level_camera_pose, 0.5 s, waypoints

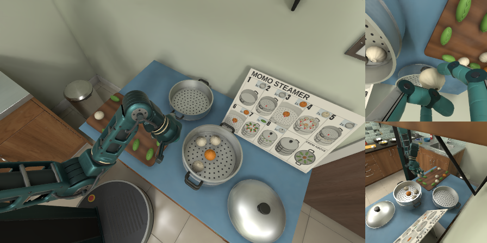R -37 564 273, 7 92 38, -75 -21 63, 41, tips 0 29 106, 25 15 151, -24 14 152. Base. Camera 739, 1 87 49, 100 -1 0
R491641318507592538425479563041t500500500i500500500m500500500 B500500500

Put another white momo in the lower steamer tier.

R513641306479598508405478523026i493496498m507496498
